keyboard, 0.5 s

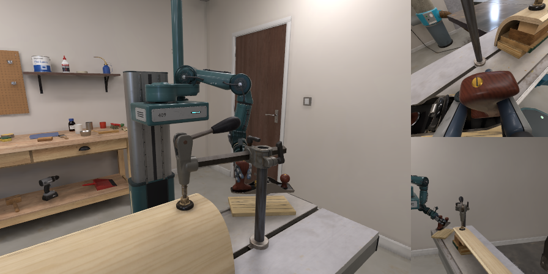R 148 323 803, 3 46 -89, -99 11 2, 17, tips 0 -8 130, 10 16 132, -10 30 132. Camera 1343, 0 21 98, 100 1 0

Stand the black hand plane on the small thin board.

> d2 f15 w3 x16 thumb 0 0 -1
